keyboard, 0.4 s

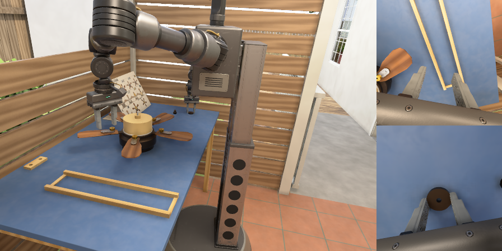R 58 660 1848, 0 100 0, -99 0 -12, 40. L -277 370 859, 0 100 0, -71 0 -70, 48. Base. Camera 1436, 2 39 92, 100 -6 0

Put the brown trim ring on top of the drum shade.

R> a22 r45 s38 x9
